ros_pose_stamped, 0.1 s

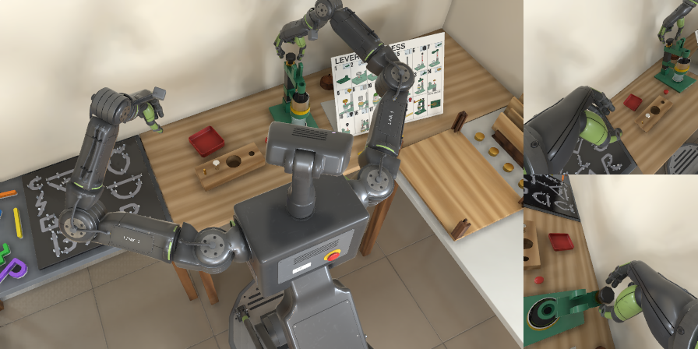R 605 -265 284, 1 0 -100, 68 74 1, 43, tips 15 18 125, 24 75 126, 6 76 126, -10 41 66, -21 39 60. L 398 225 412, -6 -25 -97, -96 26 -1, 35, tips 16 -21 125, 21 -72 125, 5 -72 125, -13 -72 122, -27 -75 109. Base. Camera -429 274 1309, 52 -21 -83, -41 -91 -3
right_pose: {position: {x: 0.6053, y: -0.2654, z: 0.2835}, orientation: {x: 0.364, y: 0.932, z: 0.003, w: 0.005}}
right_gripper: {position: 0.0427}
right_thumb: {thumb_x: 0.0150, thumb_y: 0.0179, thumb_z: 0.1248}
right_index: {index_x: 0.0239, index_y: 0.0755, index_z: 0.1258}
right_middle: {middle_x: 0.0064, middle_y: 0.0756, middle_z: 0.1256}
right_ring: {ring_x: -0.0101, ring_y: 0.0406, ring_z: 0.0661}
right_little: {little_x: -0.0210, little_y: 0.0392, little_z: 0.0599}
left_pose: {position: {x: 0.3984, y: 0.2248, z: 0.4115}, orientation: {x: 0.601, y: -0.789, z: 0.081, w: 0.100}}
left_gripper: {position: 0.0354}
left_thumb: {thumb_x: 0.0156, thumb_y: -0.0214, thumb_z: 0.1246}
left_index: {index_x: 0.0209, index_y: -0.0719, index_z: 0.1251}
left_middle: {middle_x: 0.0045, middle_y: -0.0716, middle_z: 0.1254}
left_ring: {ring_x: -0.0128, ring_y: -0.0720, ring_z: 0.1215}
left_little: {little_x: -0.0274, little_y: -0.0748, little_z: 0.1087}
base: {forward: 0.0000, left: 0.0000, turn_left: 0.000}

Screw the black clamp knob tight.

right_pose: {position: {x: 0.6056, y: -0.2641, z: 0.2811}, orientation: {x: 0.218, y: 0.976, z: 0.007, w: 0.009}}
right_gripper: {position: 0.0430}
right_thumb: {thumb_x: 0.0152, thumb_y: 0.0179, thumb_z: 0.1248}
right_middle: {middle_x: 0.0064, middle_y: 0.0755, middle_z: 0.1257}
right_ring: {ring_x: -0.0102, ring_y: 0.0407, ring_z: 0.0657}
right_little: {little_x: -0.0215, little_y: 0.0391, little_z: 0.0596}
left_pose: {position: {x: 0.3989, y: 0.2252, z: 0.4112}, orientation: {x: 0.601, y: -0.789, z: 0.082, w: 0.101}}
left_gripper: {position: 0.0359}
left_thumb: {thumb_x: 0.0155, thumb_y: -0.0215, thumb_z: 0.1247}
left_index: {index_x: 0.0210, index_y: -0.0728, index_z: 0.1253}
left_middle: {middle_x: 0.0045, middle_y: -0.0718, middle_z: 0.1255}
left_ring: {ring_x: -0.0127, ring_y: -0.0718, ring_z: 0.1219}
left_little: {little_x: -0.0273, little_y: -0.0748, little_z: 0.1087}
base: {forward: 0.0000, left: -0.0001, turn_left: 0.000}
